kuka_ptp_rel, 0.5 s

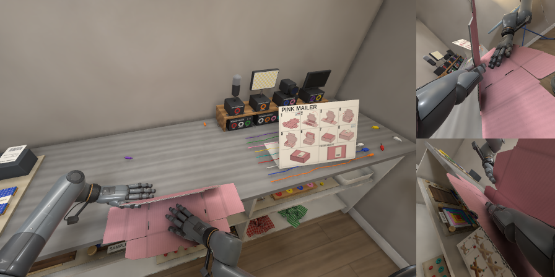R joints -14 23 -45 100 -21 -16 31, 426 -27 751, 32 22 -92, 76 52 39, 28, tips 58 104 74, 33 143 96, 6 153 101, -22 144 97. L joints 27 35 -24 77 91 -74 -76, 558 165 821, 1 -24 -97, -4 97 -24, 31, tips 59 -102 74, 34 -147 90, 6 -153 102, -22 -144 97. Torso joints 711. Base. Camera 128 -24 1476, 73 -22 -65, -29 -96 0

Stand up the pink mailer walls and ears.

R: PTP_REL {A1 -0.11, A2 -0.05, A3 0.00, A4 0.09, A5 -0.17, A6 -0.05, A7 0.00}
R: GRIP(13.1)
L: PTP_REL {A1 11.65, A2 -4.41, A3 0.43, A4 -23.03, A5 0.95, A6 -2.51, A7 -10.04}
L: GRIP(27.6)
L: SET_thumb({thumb_x -1.2, thumb_y -0.4, thumb_z 0.1})
L: SET_index({index_x -0.5, index_y 3.5, index_z 4.1})
